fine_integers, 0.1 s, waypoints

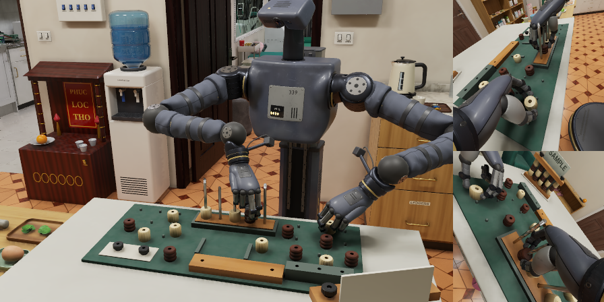R 506 31 56, 0 0 -100, 75 66 0, 25, tips 14 26 124, 24 65 125, 6 66 125, -10 43 56, -22 42 51. L 443 239 35, -25 -32 -91, -78 62 0, 31, tips 15 -23 125, 24 -69 125, 7 -70 125, -10 -40 66, -21 -39 59. Base. Camera 1493 432 630, -85 -40 -35, -43 90 -2
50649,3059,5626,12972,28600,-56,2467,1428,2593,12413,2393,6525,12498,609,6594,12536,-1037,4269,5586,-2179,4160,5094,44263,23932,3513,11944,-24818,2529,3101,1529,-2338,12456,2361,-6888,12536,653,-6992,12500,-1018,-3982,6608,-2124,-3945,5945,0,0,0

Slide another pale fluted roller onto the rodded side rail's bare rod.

50649,3059,5426,12843,28688,-87,2775,1428,2377,12419,2389,6744,12515,609,6805,12543,-1012,4236,5595,-2136,4166,5118,44327,23941,3467,11957,-24824,2486,1239,1429,-2441,12461,2361,-6388,12536,653,-6376,12506,-1045,-3993,6602,-2133,-3945,5871,5,0,-3
